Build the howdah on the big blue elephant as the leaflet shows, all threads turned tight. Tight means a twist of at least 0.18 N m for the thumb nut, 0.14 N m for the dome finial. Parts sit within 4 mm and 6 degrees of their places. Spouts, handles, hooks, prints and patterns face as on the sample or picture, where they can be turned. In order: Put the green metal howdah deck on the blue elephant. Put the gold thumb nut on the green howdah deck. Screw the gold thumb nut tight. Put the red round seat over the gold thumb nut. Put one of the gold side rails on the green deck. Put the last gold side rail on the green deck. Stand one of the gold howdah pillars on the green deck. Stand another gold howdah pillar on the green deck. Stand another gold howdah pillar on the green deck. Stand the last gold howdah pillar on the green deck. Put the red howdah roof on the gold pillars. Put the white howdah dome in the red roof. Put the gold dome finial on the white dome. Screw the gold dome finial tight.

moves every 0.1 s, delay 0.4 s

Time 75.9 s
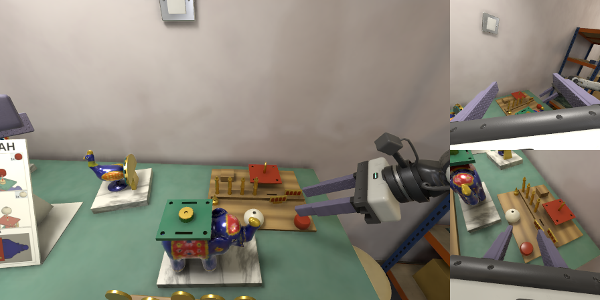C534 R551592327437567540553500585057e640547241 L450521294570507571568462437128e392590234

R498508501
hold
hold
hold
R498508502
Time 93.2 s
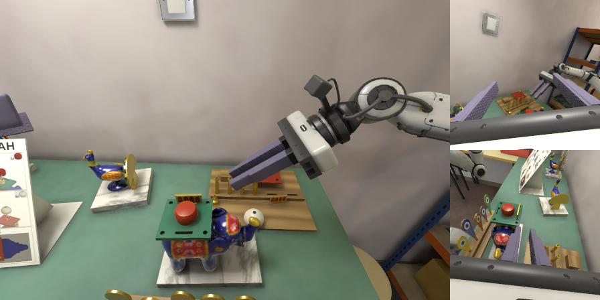C534 R510569323420560497496500600020e626535282 L450521294570507571568462437128e392589234

R541521524501497496500
R540521523501498496500
R538521522500498497500
R534521520500498498500
R528520518500499498500
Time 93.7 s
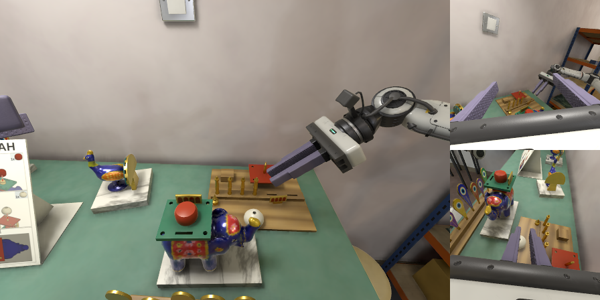C534 R533580336423564493491500600020e628538279 L450521294570507571568462437128e392590234

R519519513
R511519509
R503517504
R498513501e498499502 Le500500501
R497507500
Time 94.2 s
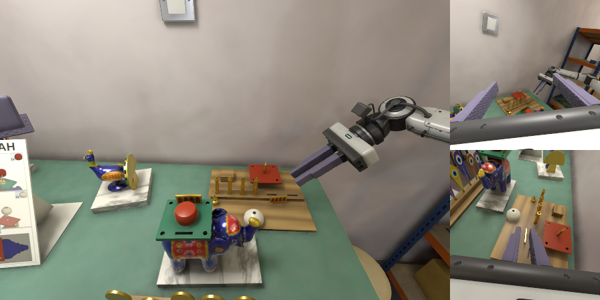C534 R549591346426566491488500599020e626540282 L450521294570507571568462437128e392590234

hold
hold
hold
R497509500
R494517499500500499500
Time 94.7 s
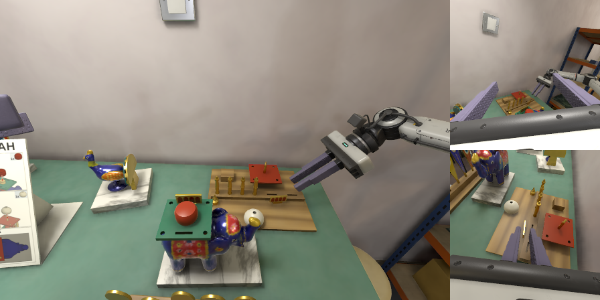C534 R550596347426567491488500599020e625540283 L450521294570507571568462437128e392590234

R493520499
R493518499
R494515499
R496511500
R498506500
hold
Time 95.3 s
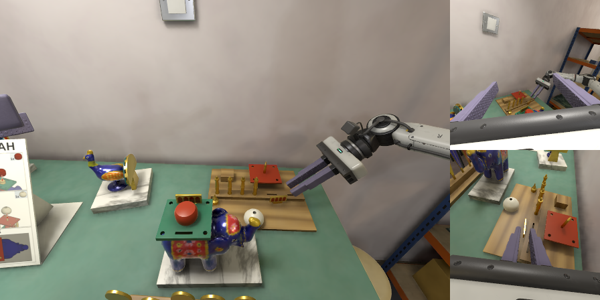C534 R547603347427567491489500599020e624542285 L450521294570507571568462437128e392590234

hold
hold
R500500500501500500480
hold
hold
hold
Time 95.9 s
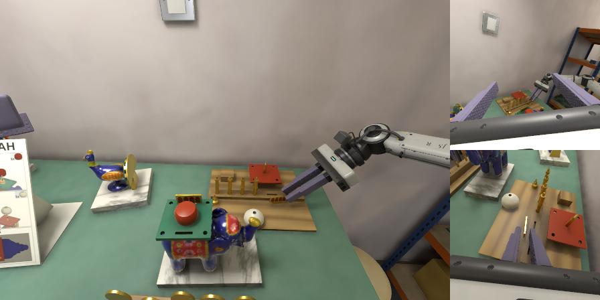C534 R546607347427567491488500599020e624543285 L450521294570507571568462437128e392590234

hold
hold
hold
hold
R500492500
